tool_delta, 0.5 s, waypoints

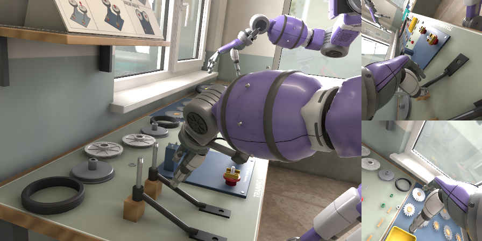R 186 115 1170, 0 100 0, -94 0 33, 96, tips 15 -12 123, 21 106 124, 4 106 125, -13 107 122. L 25 291 571, -40 91 12, -29 0 -96, 27, tips 15 -26 125, 24 -68 126, 6 -68 125, -10 -40 66. Base. Camera 349, 3 27 96, 99 -10 0

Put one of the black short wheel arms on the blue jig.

R500500501 L510499522500500500501t500500500i500500500m500500500r500500500 B499500500
